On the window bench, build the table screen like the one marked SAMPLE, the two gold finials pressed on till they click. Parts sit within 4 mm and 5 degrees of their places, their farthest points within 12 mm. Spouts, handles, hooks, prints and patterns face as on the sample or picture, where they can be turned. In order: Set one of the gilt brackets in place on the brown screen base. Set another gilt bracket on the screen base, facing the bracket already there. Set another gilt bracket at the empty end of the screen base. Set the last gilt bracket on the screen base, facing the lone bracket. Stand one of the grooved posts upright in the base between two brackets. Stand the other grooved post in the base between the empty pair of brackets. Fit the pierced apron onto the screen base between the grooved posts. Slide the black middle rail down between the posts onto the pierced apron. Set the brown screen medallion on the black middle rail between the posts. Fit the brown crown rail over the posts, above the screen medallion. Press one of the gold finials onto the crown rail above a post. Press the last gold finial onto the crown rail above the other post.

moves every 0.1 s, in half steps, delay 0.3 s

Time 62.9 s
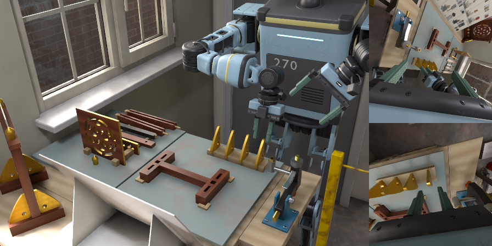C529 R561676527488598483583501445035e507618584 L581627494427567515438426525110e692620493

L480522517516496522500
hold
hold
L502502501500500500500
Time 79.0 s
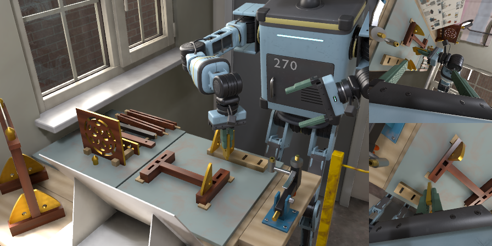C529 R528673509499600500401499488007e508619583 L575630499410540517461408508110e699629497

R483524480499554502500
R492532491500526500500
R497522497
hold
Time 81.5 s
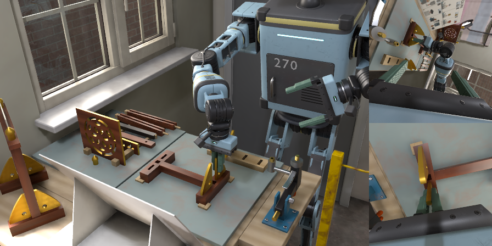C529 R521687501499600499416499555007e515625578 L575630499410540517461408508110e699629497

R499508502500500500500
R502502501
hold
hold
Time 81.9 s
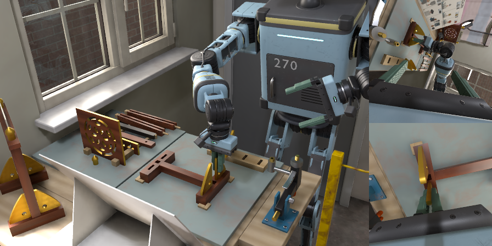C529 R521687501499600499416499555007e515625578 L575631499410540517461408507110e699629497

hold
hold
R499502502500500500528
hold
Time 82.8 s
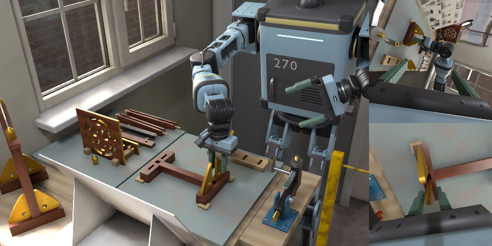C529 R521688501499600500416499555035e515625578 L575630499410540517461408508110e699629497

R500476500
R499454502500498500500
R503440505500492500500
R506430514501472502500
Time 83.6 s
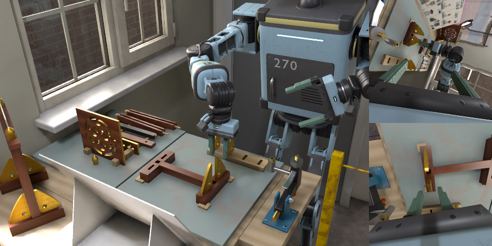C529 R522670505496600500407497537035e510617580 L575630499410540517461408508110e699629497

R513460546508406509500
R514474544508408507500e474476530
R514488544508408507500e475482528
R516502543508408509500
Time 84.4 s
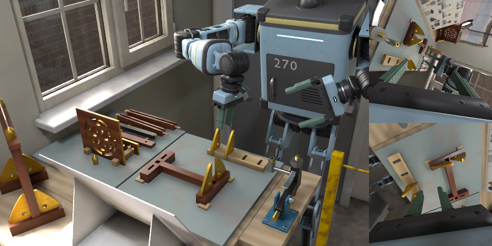C529 R528659524484599496448488415035e498608593 L575630499410540517461408508110e699629497

R516534543508406509500
R516538543508406509500
R518540543508408509500
R517538539506414506500
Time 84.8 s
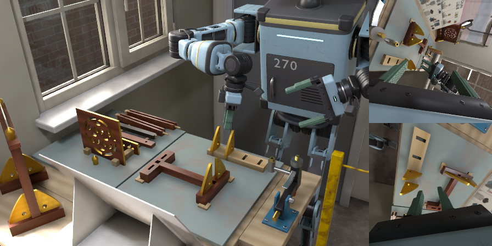C529 R532666533483598489517492402035e493610600 L575630499410540517461408508110e699629497

R514534536506424506500e487504528
R511524526505444506500
R508514515503464503500
R504510507502484501500
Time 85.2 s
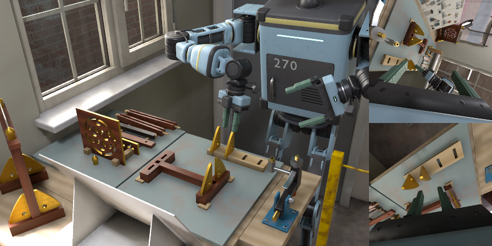C529 R535674542487598484573498431035e490613607 L575630499410540517461408508110e699629497

hold
hold
hold
hold
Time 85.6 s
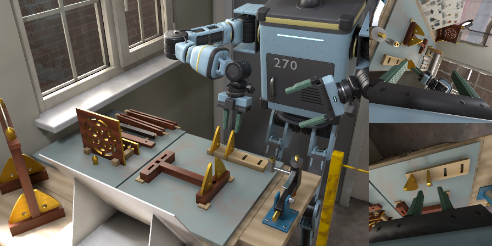C529 R537676544488598483583500444035e489613608 L575630499410540517461408508110e699629497

R500512500
R500526500
R498540499
R498548499
R500548500
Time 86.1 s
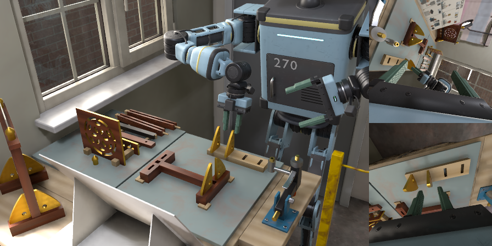C529 R537678544488598483583500444035e489615608 L575630499410540517461408508110e699629497

R500544500
R500532500
R500520500
R500508500
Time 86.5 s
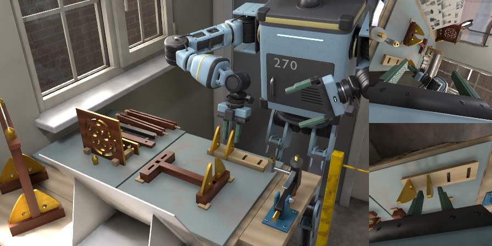C529 R536688544488598483583500444035e490620608 L575630499410540517461408508110e699629497

hold
hold
hold
R500500500500500500465
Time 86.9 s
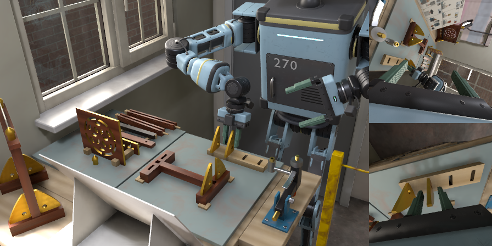C529 R537691544489598483583500444035e490622608 L575630499410540517461408508110e699629497

hold
hold
hold
hold
hold
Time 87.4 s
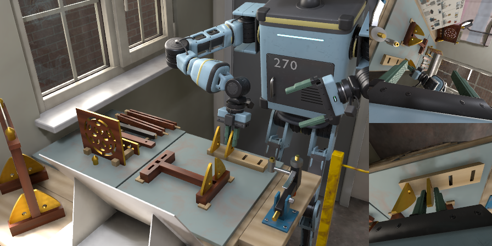C529 R537691544489598483583500444007e490622608 L575630499410540517461408508110e699629497

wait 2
R500490500
R498478499
R496462499
R491448495499500498500
R474438484496500493500
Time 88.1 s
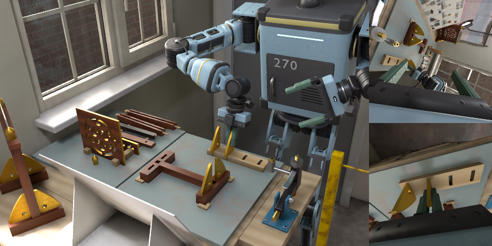C529 R536690544489598483583500444007e490621608 L575630499410540517461408508110e699629497

R454436473493500489500
R435444468491500489500
R421456465492500491500
R410474466499500498500
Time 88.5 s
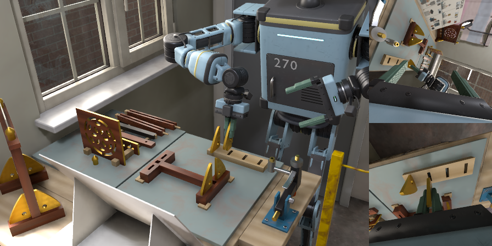C529 R532678542492598481583496444007e487615612 L575630499410540517461408508110e699629497

R403490468503500503500
R397502473506500508500e502490494
R395506474507500511500
R397508473508500509500
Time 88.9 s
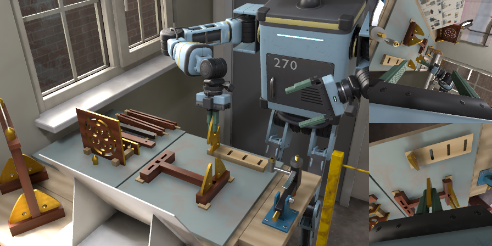C529 R515670534496597478582490444007e485613617 L575630499410540517461408508110e699629497

R397512473506500508500
R398514471
R398516471501500502500
R402516472
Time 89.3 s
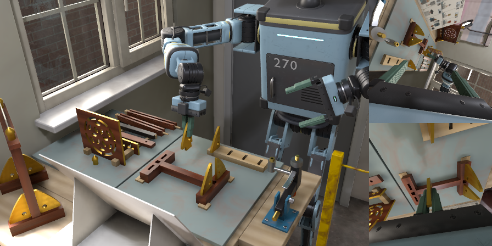C529 R492671528491598483583498444007e487612613 L575630499410540517461408508110e699629497

R410518473
R443528481
R476534490
R493522496
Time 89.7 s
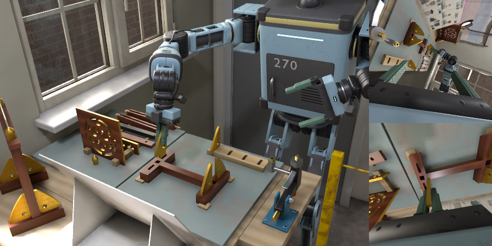C529 R470675522490598484583500444007e491615605 L575630499410540517461408508110e699629497

R500508500
R502502501
hold
hold
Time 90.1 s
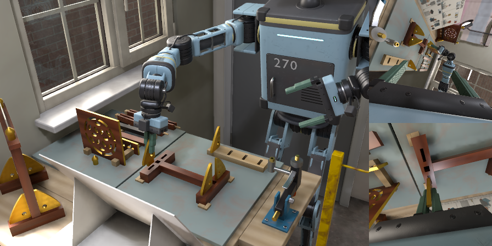C529 R464680520489598484583500444007e492617602 L575630499410540517461408508110e699629497

R502508501
R502516501
R500524500
R501524498
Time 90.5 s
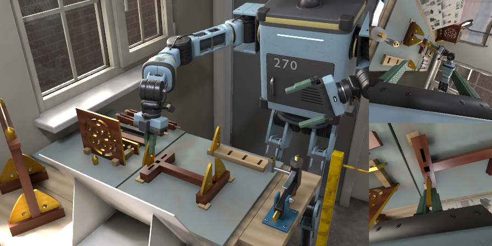C529 R465681520489598484583500444007e492617602 L575630499410540517461408508110e699629497

R501524498
R500524500
R500524500
R500520500
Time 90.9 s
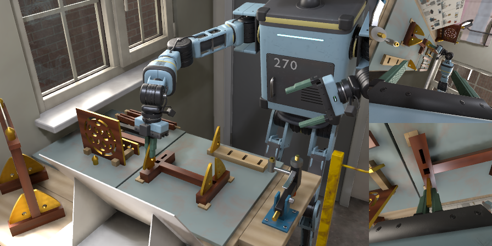C529 R465685520489598484583500444007e493620601 L575630499410540517461408508110e699629497

R500514500
hold
hold
R500512500
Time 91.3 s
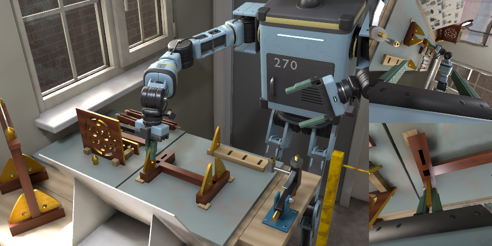C529 R465687520489598484583500444007e493621601 L575630499410540517461408508110e699629497

R500516500502498499500
R500520500
R500522500
hold
hold
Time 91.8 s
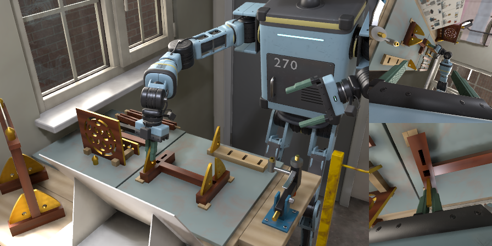C529 R465687520488598484583501445007e494621601 L576630499410540517461408508110e699629497

R500518500
R500512500
R500508500
R500502500501500498500
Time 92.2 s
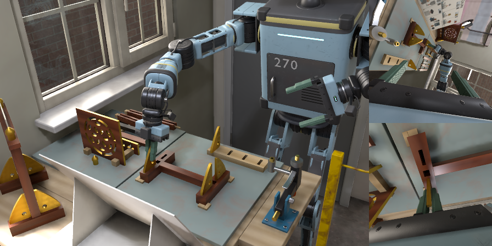C529 R465687520488598483583501445007e493621601 L576631499410540517461408508110e699629497

hold
hold
hold
hold
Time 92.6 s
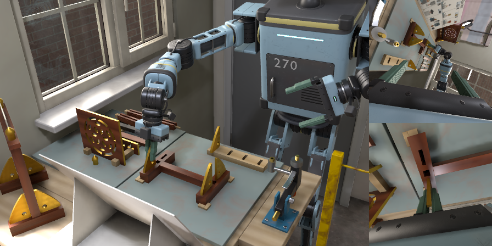C529 R465687520489598484583500445007e493621602 L575630499410540517461408508110e699629497

R500506500
R500512500502500499500
R500518500
R500526500
R500532500503500497500
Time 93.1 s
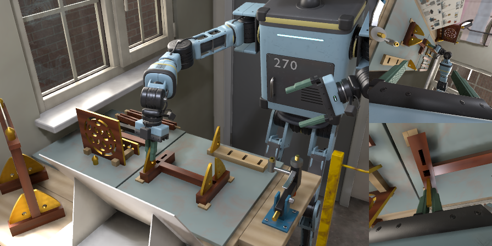C529 R465687520489598484583500445007e493621601 L575630499410540517461408508110e699629497

R500534500
R500536500
R500534500
R500526500
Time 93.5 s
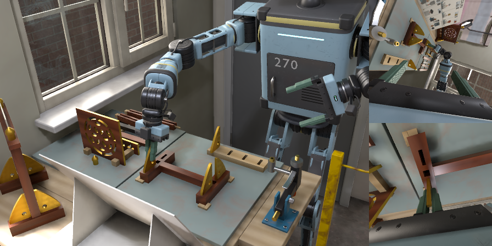C529 R465687520488598483583500445007e494621601 L576630499410540517461408508110e699629497

R500518500
R500510500502500499500
R500502500
hold
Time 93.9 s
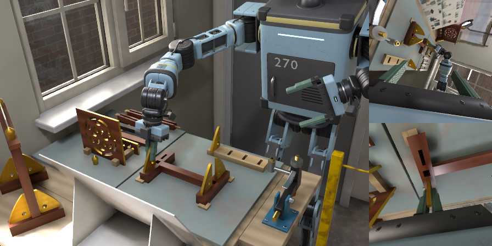C529 R465687520488598483583500444007e493621601 L576631499410540517461408507110e699629497

hold
R502502501
hold
hold
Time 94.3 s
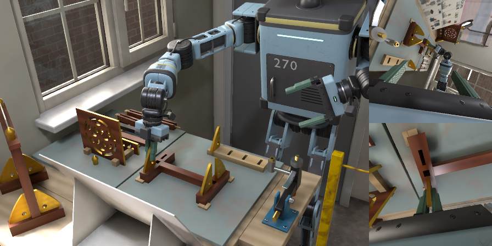C529 R464687520489598484583500445007e493621601 L575630499410540517461408508110e699629497

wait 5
R502504501500500500528
hold
hold
hold
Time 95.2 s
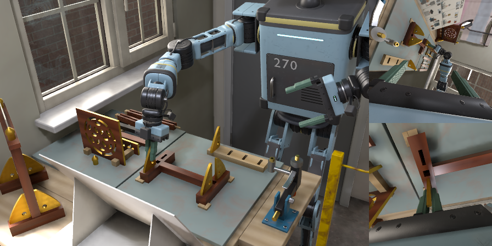C529 R465687520489598484583500444007e493621602 L575630499410540517461408508110e699629497

hold
hold
hold
hold
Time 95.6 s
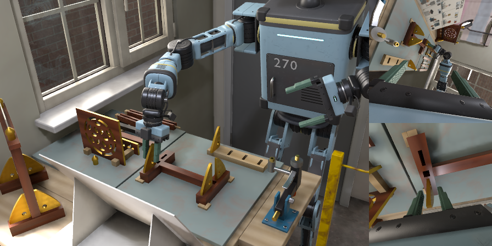C529 R465688520489598484583500444035e493621602 L575630499410540517461408508110e699629497

R500488500
R499474502
R503452503502500501500
R510438507505502504500
R525434522510506514500
R542438542516510522500
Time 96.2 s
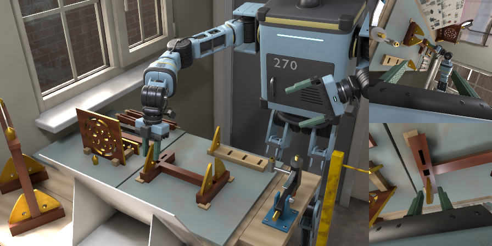C529 R465684520488598484583501444035e492618603 L575630499410540517461408508110e699629497

R562446557520512523500
R577456563519512518500
R593472560513506500500e490470526
R603482552504500480500
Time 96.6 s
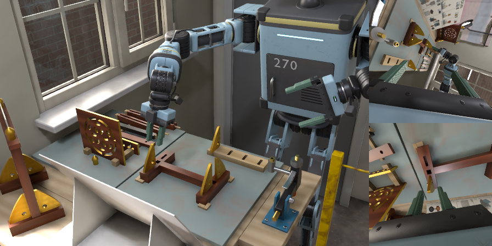C529 R472669526476597493579515441035e489609608 L575630499410540517461408508110e699629497

R611492548494496465500
R616504544488492457500
R611518542485492466500
R601532539486494483500
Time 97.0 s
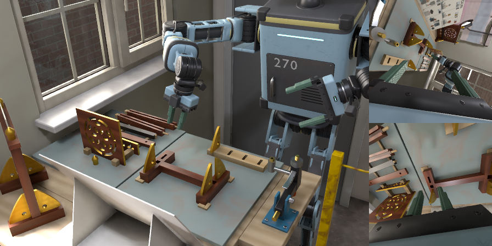C529 R492663539480598500578516440035e486605616 L575630499410540517461408508110e699629497

R585546536487496502500
R568552531489498515500
R549542523493500515500
R529528513495500509500
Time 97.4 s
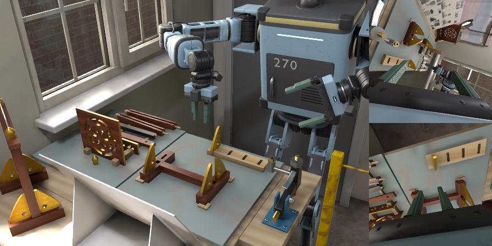C529 R515668548498599489582495443035e483611624 L575630499410540517461408508110e699629497

R513514506496500505500
R503504503499500502500
hold
hold
